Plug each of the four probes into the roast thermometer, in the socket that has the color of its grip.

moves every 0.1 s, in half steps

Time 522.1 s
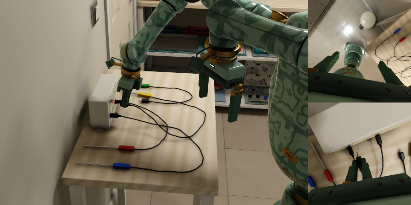C532 R474701572483599504525500597012e533600594 L538631457500600500454500589110e589580406

R502502593501490502500
R504506592503490501500
R503512587503488501500
R501522577502488499500
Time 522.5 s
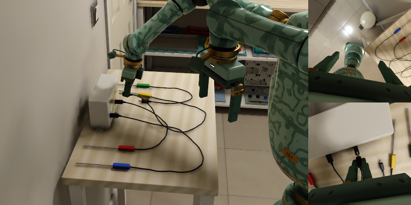C532 R475702591483598503516500599012e543608606 L538631457500600500454500589110e589580406

R496532563500490500500
R495536539501492502500
R495532518
R495518503
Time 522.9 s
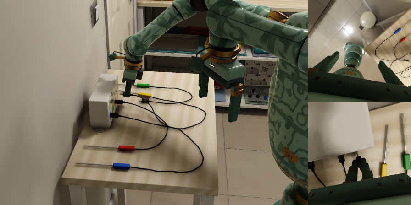C532 R474710601482598502510500599012e542613607 L538631457500600500454500589110e590580406

hold
hold
hold
R500498500
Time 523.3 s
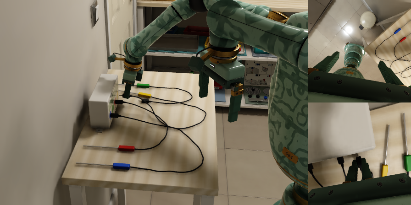C532 R474710601482598502510500599012e542613606 L538631457500600500454500589110e589580406

R497498499
R494500499
R491500501
R491498501
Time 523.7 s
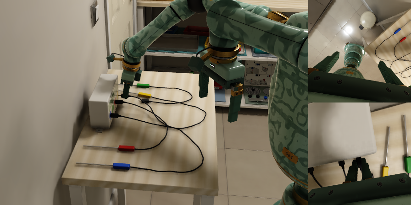C532 R472710601482598502511500599012e540613605 L538631457500600500454500589110e589580406

R489498502
R488498501
R488498501
R484498501500500500500
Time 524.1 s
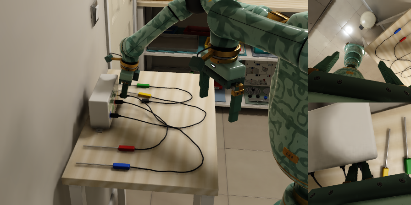C532 R471710601483599502510500599012e538613603 L538631457500600500454500589110e589580406

R482500502
R484500501
R479500502
R475500502
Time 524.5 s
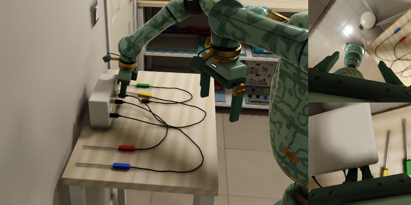C532 R470710601485599502510500599012e536614601 L539631457499600500454500589110e589580406

R475500502
hold
hold
R494500502
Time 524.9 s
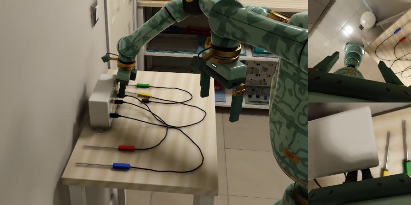C532 R469710601485599502510500599012e535614600 L539631457500600500454500589110e589580406

R503500501
R504500499
hold
hold
hold
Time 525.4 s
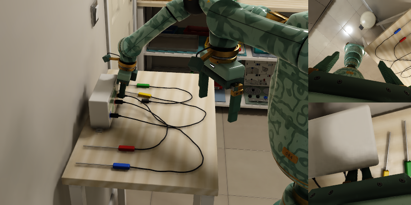C532 R469710601483598502510500599012e537613602 L538631457500600500454500589110e589580406

R502498499500500500516
R500498500
hold
hold
hold
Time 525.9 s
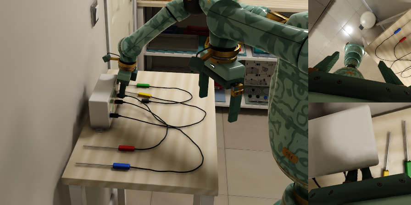C532 R469710601483598502510500599012e537613602 L538631457500600500454500589110e590580406

hold
R502500499
hold
hold
hold
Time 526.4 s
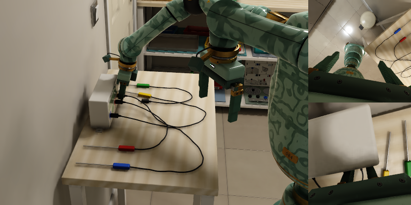C532 R469711601483598502510500599028e537613602 L538631457500600500454500589110e589580406

R508474502
R518454502
R532460505
R543476507499500498500e573552562
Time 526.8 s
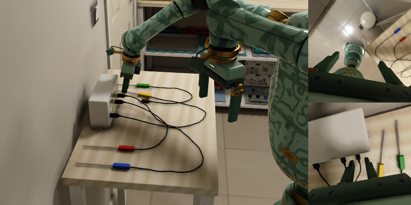C532 R474703602483598502510500599028e544612608 L538631457500600500454500589110e589580406

R546484503e589622561
R544488504500500500500e587638540
R559498509
R578512515
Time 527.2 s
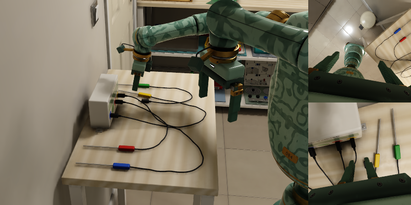C532 R485702603482598501510501600028e562637617 L538631457500600500454500589110e589580406

R573520516
R555522514
R532518508
hold
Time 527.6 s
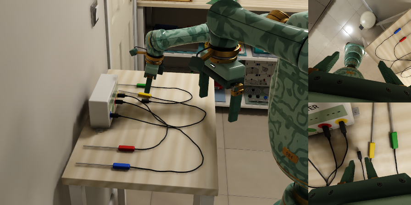C532 R495706605482598502510500599028e574646619 L538631457500600500454500589110e589580406

hold
hold
R498520501500500500495
R496542501500500500492
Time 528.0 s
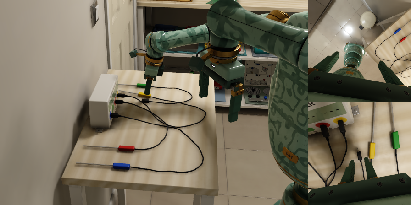C532 R494709605483598502510500599020e574646619 L538631457500600500454500589110e589580406

R493550500
R491546501
R494538502
R496526501
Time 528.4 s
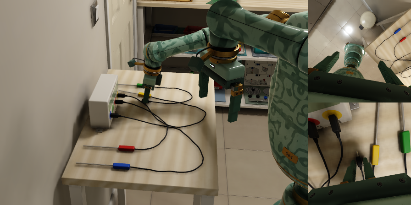C532 R493718605483599502510500599020e572648617 L538631457500600500454500589110e589580406

R497512499
hold
hold
R502498499500500500480
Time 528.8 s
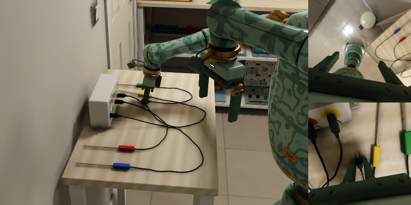C532 R492719605483598502510500599020e571649616 L538631457500600500454500589110e589580406

hold
hold
hold
hold
R501500502
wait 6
R502502499
hold
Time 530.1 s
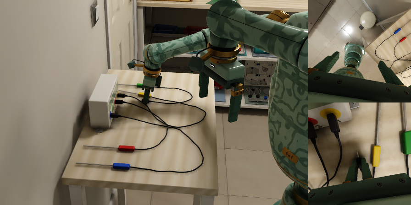C532 R492719605483598502510500599012e571649616 L538631457500600500454500589110e589580406

hold
R502476499
R499450496
R489426483
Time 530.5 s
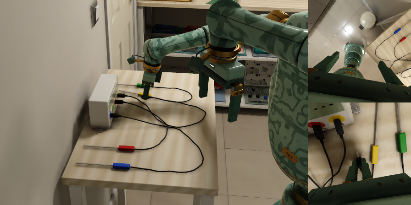C532 R492712604483598502510500599012e571647617 L538631457500600500454500589110e589580406

R479420468
R464440447
R452466429
R456486431
